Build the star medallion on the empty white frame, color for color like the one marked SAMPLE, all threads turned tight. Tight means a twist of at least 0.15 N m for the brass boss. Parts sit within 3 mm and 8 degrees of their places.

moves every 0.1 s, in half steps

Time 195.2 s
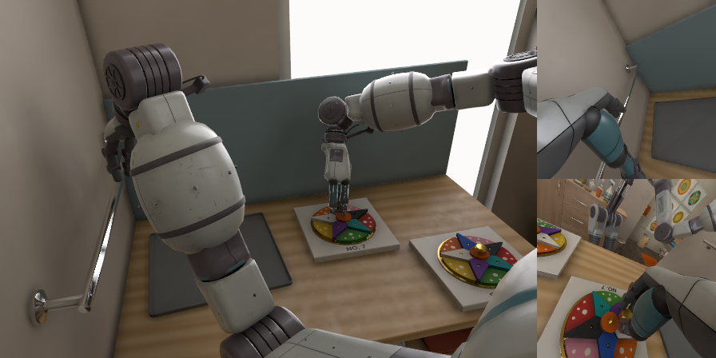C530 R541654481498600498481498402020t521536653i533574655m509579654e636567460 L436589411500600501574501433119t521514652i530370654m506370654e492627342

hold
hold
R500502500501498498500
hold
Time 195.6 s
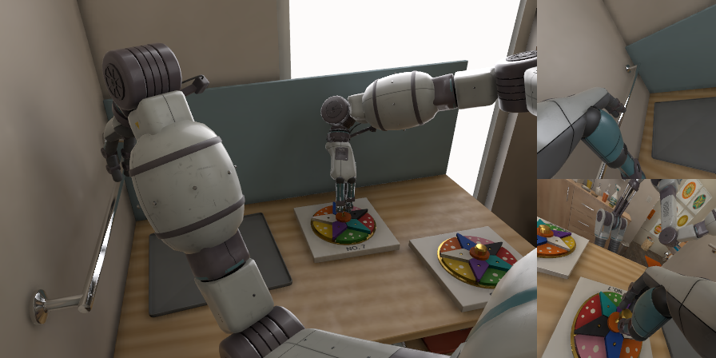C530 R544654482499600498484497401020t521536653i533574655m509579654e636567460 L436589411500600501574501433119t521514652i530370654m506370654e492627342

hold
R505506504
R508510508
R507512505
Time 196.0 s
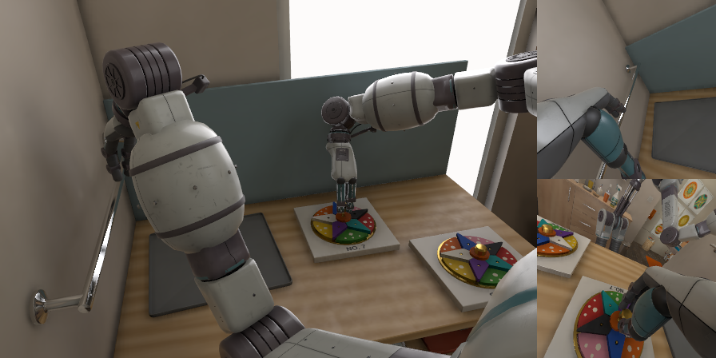C530 R545655482499600498485498401020t521536653i533574655m509579654e636568460 L436588411500600501574501433119t521514652i530370654m506370654e492627342

R501510503
R500506500
R500504500
hold
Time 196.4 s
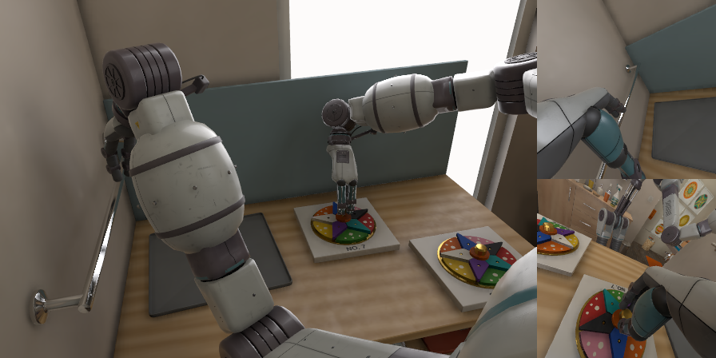C530 R545657483499600498485498401020t521536653i533574655m509579654e636568460 L436589411500600501574501433119t521514652i530370654m506370654e492627342

Rt502506499i500496499m500497499
hold
hold
R501498498
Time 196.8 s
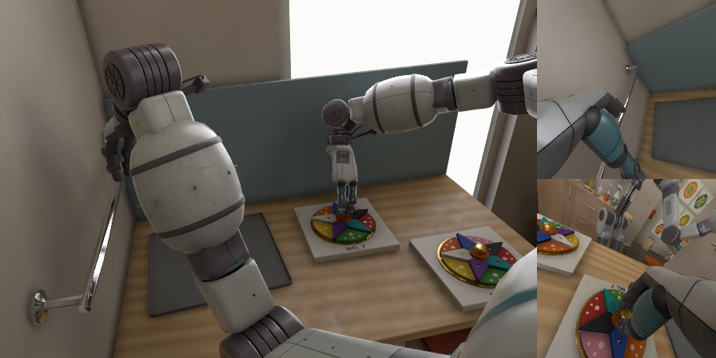C530 R545657483499600498485498401020t522536653i534574655m509578654e636568460 L436589411500600501574501433119t521514652i530370654m506370654e492627342

hold
R499498497
R499500497
R497504497
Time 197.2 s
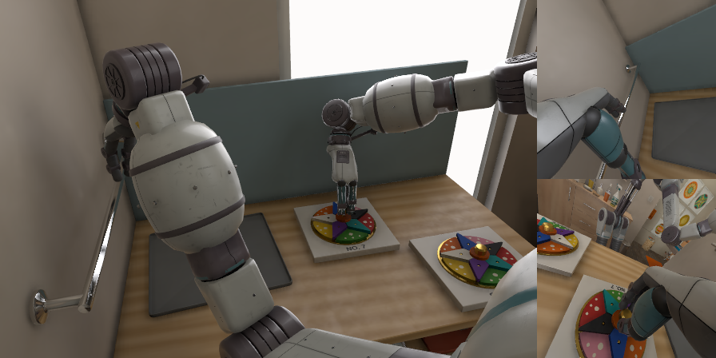C530 R545656482499600498485498401020t522536653i534574655m509578654e636568460 L436588411500600501574501433119t521514652i530370654m506370654e492627342

hold
R499504497
hold
R500506500
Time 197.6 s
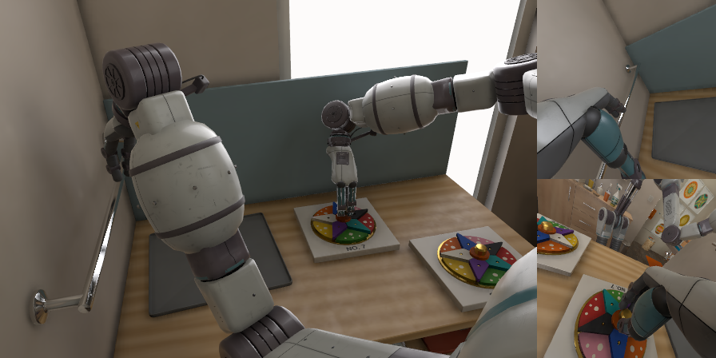C530 R545657482499600498485498401020t522536653i534574655m509578654e636569460 L436589411500600501574501433119t521514652i530370654m506370654e492627342

R500508500
R500510500
R500506500
R500504500
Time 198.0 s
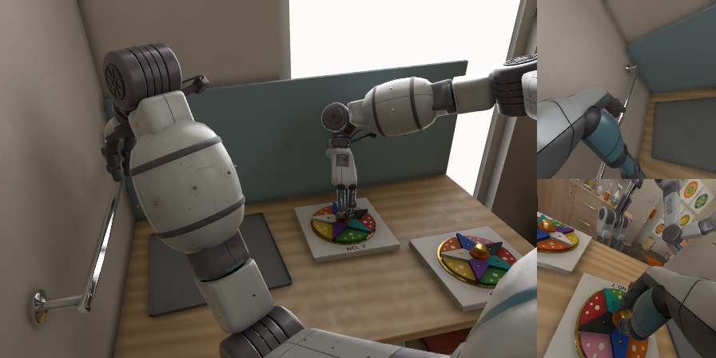C530 R545659482499600498485498401020t522536653i534574655m509578654e636569460 L436589411500600501574501433119t521514652i530370654m506370654e492627342

R500502500
hold
hold
R498504499500534500500t500507498
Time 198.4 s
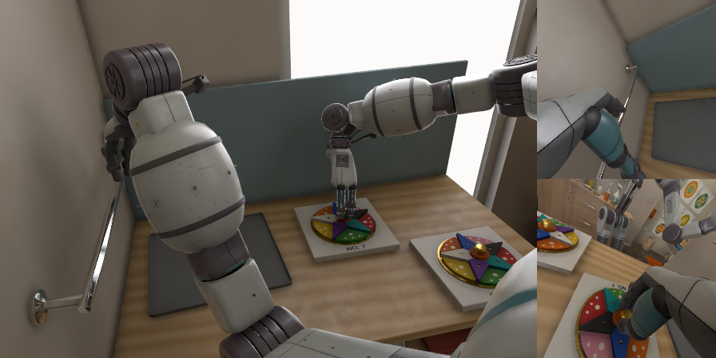C530 R545659482499600498485498401019t522536653i534574655m509578654e635570460 L436588411500600501574501433119t521514652i530370654m506370654e492627342

R495506496500570500500t500511497i499494498m500495498e561492489
R498506495500598500500t500512497
R498504495502610501500
R498502495501606503500e602476469
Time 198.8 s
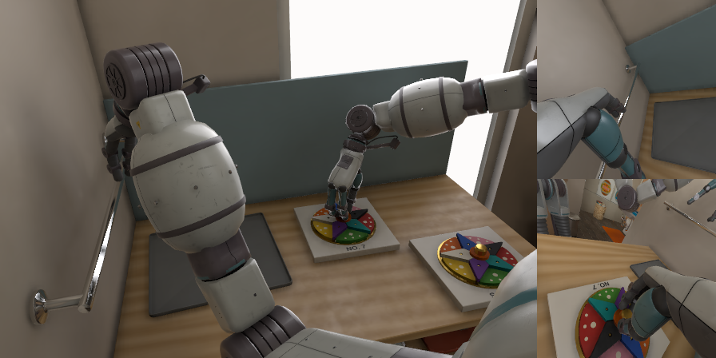C530 R544660482500600499424499435018t521536653i534573655m509577654e651567456 L436588411500600501574501433119t521514652i530370654m506370654e493627342

R497502497500596504500
R497502497500584504500
R497502497501568503500
R497502497501556503500
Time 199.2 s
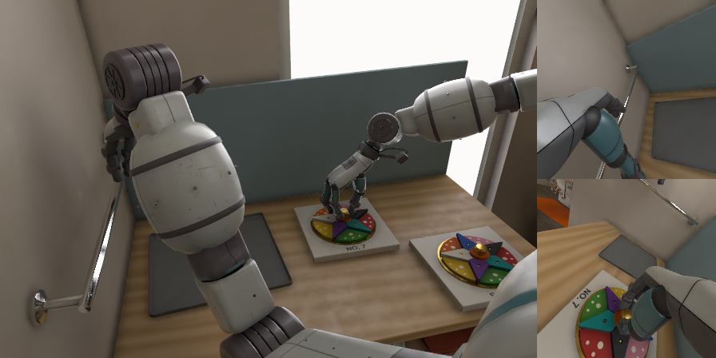C530 R544660481499600500401499483018t520536653i534572655m509577654e665563451 L436589411500600501574500433119t521514652i530370654m506370654e493627342

R497504497501550503500
R497504497501548503500
R497502497500548500500t504512497
R497502497500546500500
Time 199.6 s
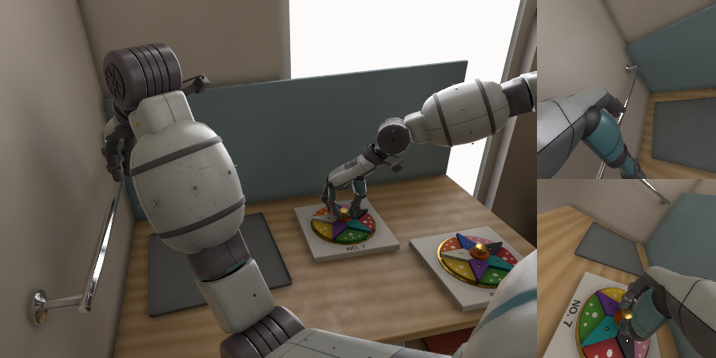C530 R544660481499600500402499518018t520537653i534572655m509578654e670561449 L436589411500600501574501433119t521514652i530370654m506370654e492627342

R497504497502546501500
R497504497502546501500
R497502497502546501500
R497502497500548500500
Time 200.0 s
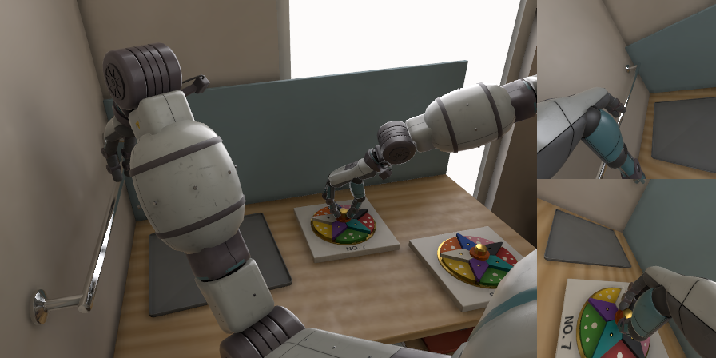C530 R543660481498600501412498548017t522537653i534572654m509579654e672561449 L436589411500600501574501433119t521514652i530370654m506370654e492627342

R496502498500556500500
R496502498502564501500
R496502498503568499500e470514514
R496502498503580499500m499493498
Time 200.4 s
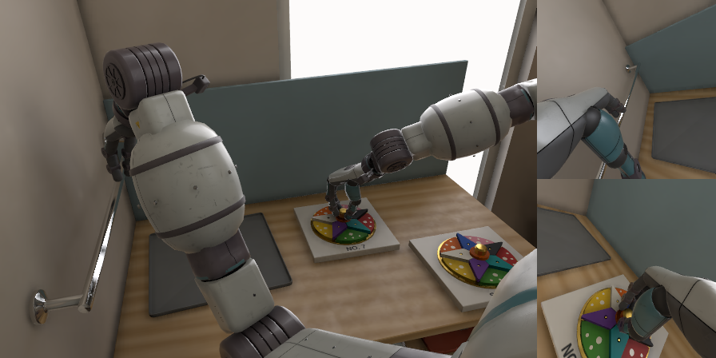C530 R543660481498600501436498577017t522538653i534572654m509579654e669564450 L436588411500600501574501433119t521514652i530370654m506370654e492627342

R496500500501596498500
R497502501501610498500e407536535
R497502501502618496500
R497500501502622494500
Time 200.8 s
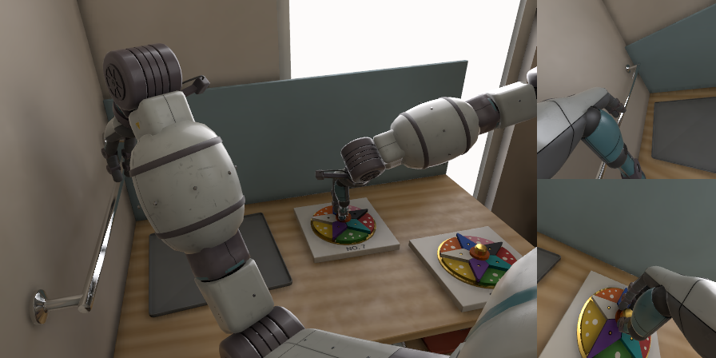C530 R543660482498600502515499599016t523539653i534572654m509579654e653570456 L436589411500600500574500433119t521514652i530370654m506370654e492628342

R498500499502622496500e377546524
R498500499500616496500t500509498
R498500499500602496500
R499500497500576496500e431528503
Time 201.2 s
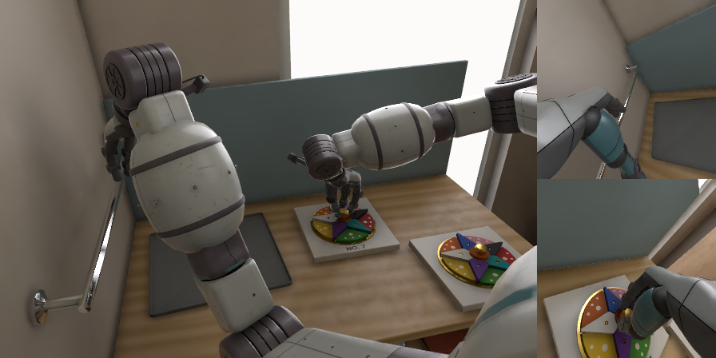C530 R543660483500600501575499567016t523539653i534572655m508579654e633579459 L436589411500600500574501433119t521514652i530370654m506370654e492627342

R498500495500540496500
hold
hold
Rt498508498m500492497
Rt499504499i499497499m500495498
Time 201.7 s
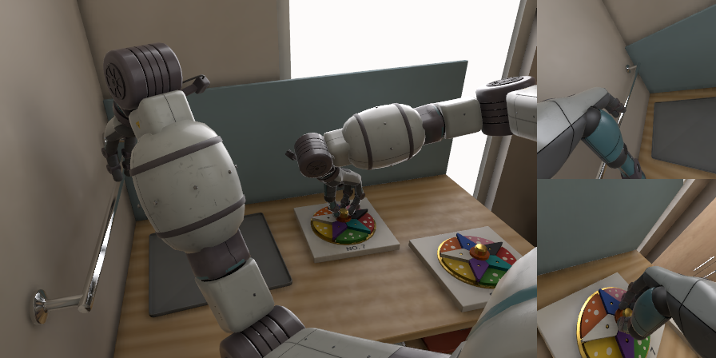C530 R543660483502600501585498553017t523539653i534573655m509580655e628580459 L436589411500600500574501433119t521514652i530370654m506370654e492627342

R500500494t500501500i500499500m500499500
R502500494t500499500i500501500m500501500
R505502493500498500500
R505502493500484500500t499499500i500501500m500501500
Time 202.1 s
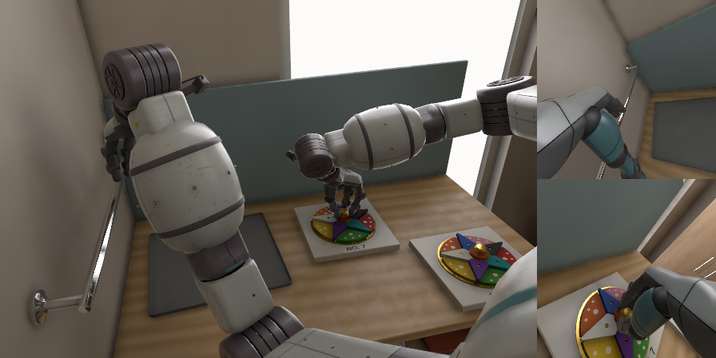C530 R543660482502600502585498553020t524538653i535575655m509581655e629580459 L436589411500600501574501433119t521514652i530370654m506370654e492627342

R502500494498454499500t500499500
R502500496498422499500t500496500i499503499m500504500
R502500496499398502500t498492500i499509499m500505500e584460492
R502500496499384502500t498494500i499510499
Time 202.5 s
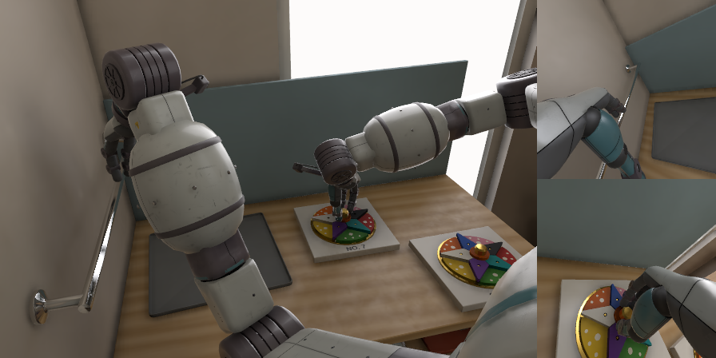C530 R543661482501600502542498591031t523532653i534582654m509585655e639576458 L436589411500600501574501433119t521514652i530370654m506370654e492627342

R502498496499378502500t498497500i499508499m500501499
R502500496499378502500t499500500i499501500
R503500497498380504500m500499500e611454464
R503498497498390504500
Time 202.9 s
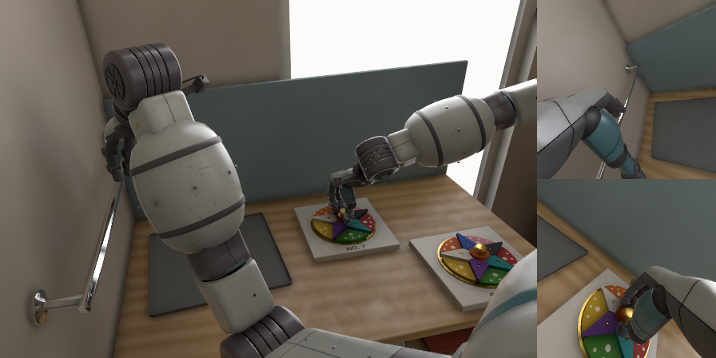C530 R543661481501600502461499592034t522531653i533586654m509585654e661568453 L436588411500600501574501433119t521514652i530370654m506370654e493627342

R503496499500406504500i500499500
R503500499498422504500
R502500501498430504500
R501500503498438504500
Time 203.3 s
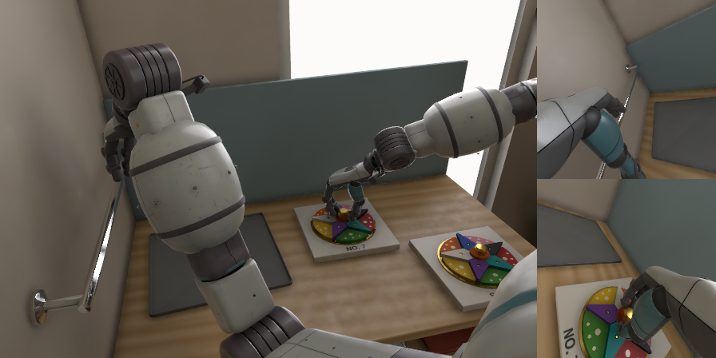C530 R544661480499600502419498558034t522531653i533585654m509585655e671563449 L436589411500600501574501433119t521514652i530370654m506370654e493627342

R503498503499446502500e507480499
R503500503499452502500
R501498503499452502500
R502500501497452501500
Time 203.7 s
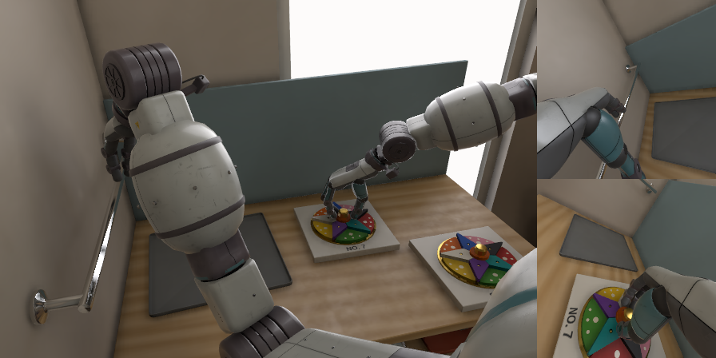C530 R544661481498600501404498527034t522531653i533585654m509585655e672560449 L436588411500600501574501433119t521514652i530370654m506370654e492627342

R499498502498454499500
R499500502498454499500
R499500502500452500500
R499500502499452502500
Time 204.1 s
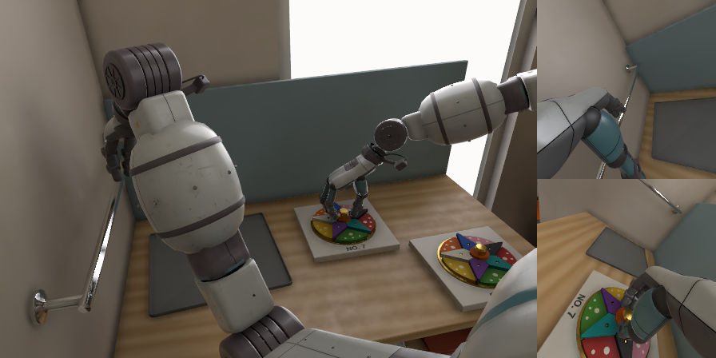C530 R544660481498600501400498494034t522531653i533585654m509585655e669561450 L436589411500600501574501433119t521514652i530370654m506370654e492627342

R499500502497452501500e480524507
R499500502498446499500
R501502503500432500500
R501502503500422500500
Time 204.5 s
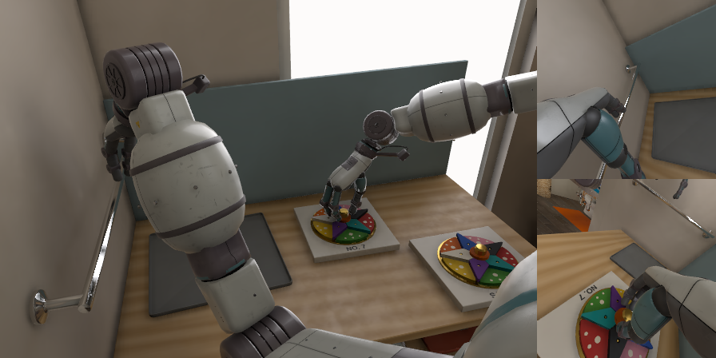C530 R544660481497600499411497454034t522531653i533585654m509585655e663565452 L436589411500600501574501433119t521514652i530370654m506370654e493627342

R498500504498408499500
R498500504499392497500e392522535
R497500503499390497500
R496498505501402498500
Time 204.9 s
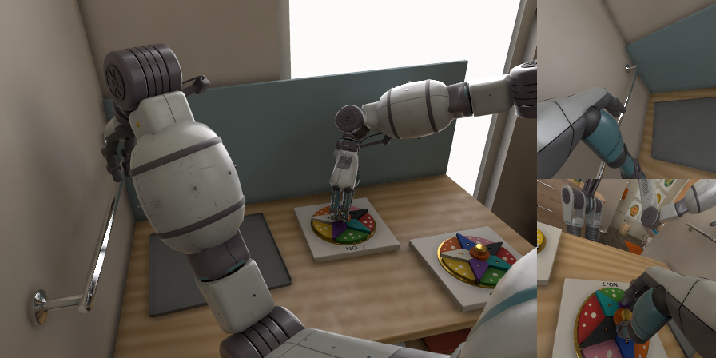C530 R544661481497600497463497407034t522531653i533585654m509585655e644570458 L436589411500600500574500433119t521514652i530370654m506370654e492628342

R498498504502432496500
R501498503502468496500
hold
hold
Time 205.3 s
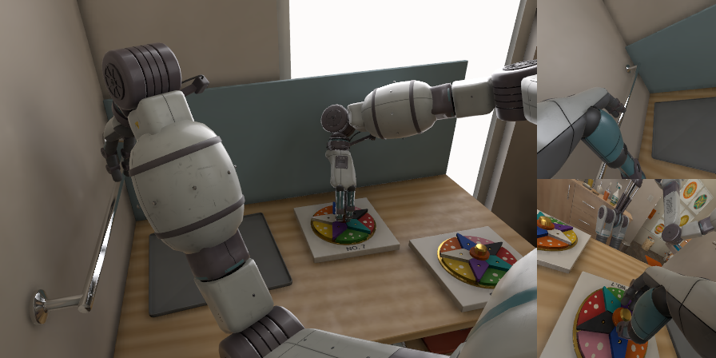C530 R544660482498600498484497401034t522531653i533585654m509585655e636572460 L436588411500600501574501433119t521514652i530370654m506370654e492627342

hold
hold
hold
R500502500
